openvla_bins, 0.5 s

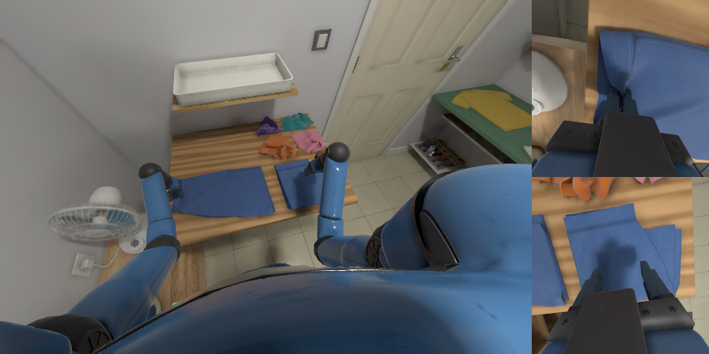R 222 -27 814, -9 24 97, 97 -21 14, 70. L -427 88 876, 6 47 88, 96 -26 7, 11. Base. Camera 1559, 0 -55 -84

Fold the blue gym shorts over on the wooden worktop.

128 128 128 128 128 128 189 130 121 117 130 135 124 14 128 128 128
